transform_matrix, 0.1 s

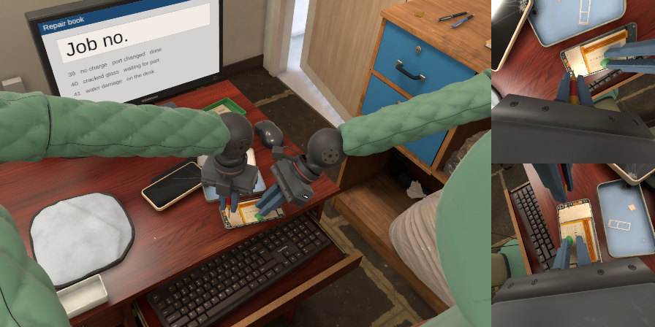R 608 -194 21, 15 66 -74, 97 -22 0, 13. L 629 -115 57, -1 1 -100, -76 -65 0, 13. Base. Camera 95 211 824, 58 -40 -71, -53 -85 4
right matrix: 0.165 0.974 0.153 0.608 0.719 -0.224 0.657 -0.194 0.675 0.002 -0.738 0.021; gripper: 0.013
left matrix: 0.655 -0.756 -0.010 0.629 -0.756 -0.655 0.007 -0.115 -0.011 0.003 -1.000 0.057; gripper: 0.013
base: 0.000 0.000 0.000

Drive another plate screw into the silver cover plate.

right matrix: 0.167 0.975 0.148 0.607 0.725 -0.223 0.652 -0.194 0.669 -0.002 -0.744 0.016
left matrix: 0.792 -0.610 -0.012 0.629 -0.610 -0.792 0.005 -0.115 -0.013 0.003 -1.000 0.058; gripper: 0.000
